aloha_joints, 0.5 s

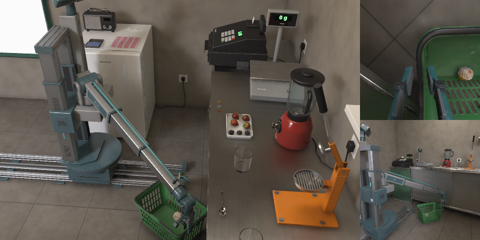R joints 43 70 284 284 0 -70 -94, 763 -656 250, 0 1 -100, -78 62 0, 26. Torso joints 333. Base. Camera 838 -2022 2053, -7 80 -59, 100 9 0
[0.745, 1.228, 0.284, 0.284, 0.006, -1.230, -1.647, 0.27, 0.333, 0.000, 0.000, 0.000]

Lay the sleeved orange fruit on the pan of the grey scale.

[0.747, 1.223, 0.239, 0.239, 0.162, -1.236, -1.701, 1.00, 0.333, 0.000, 0.000, 0.000]
